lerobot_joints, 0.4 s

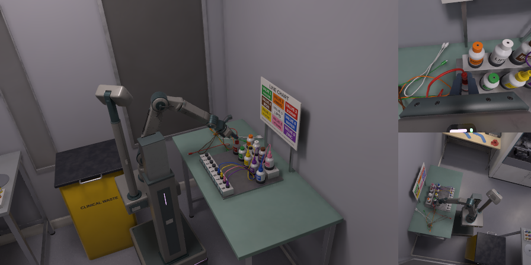R joints 114 16 9 113 -143 -9 134, -79 -570 143, -6 -70 -72, -100 10 -1, 12. Torso joints 427. Base. Camera -1606 340 1295, 78 -33 -53, -44 -89 -9
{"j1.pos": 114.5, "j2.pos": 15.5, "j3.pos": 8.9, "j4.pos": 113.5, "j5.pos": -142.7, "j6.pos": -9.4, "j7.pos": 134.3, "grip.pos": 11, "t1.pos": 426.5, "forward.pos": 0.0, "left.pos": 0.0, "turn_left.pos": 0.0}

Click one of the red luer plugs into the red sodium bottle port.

{"j1.pos": 117.9, "j2.pos": 17.2, "j3.pos": 13.0, "j4.pos": 114.5, "j5.pos": -139.7, "j6.pos": -6.7, "j7.pos": 130.5, "grip.pos": 0, "t1.pos": 426.5, "forward.pos": 0.1, "left.pos": 0.0, "turn_left.pos": 0.0}
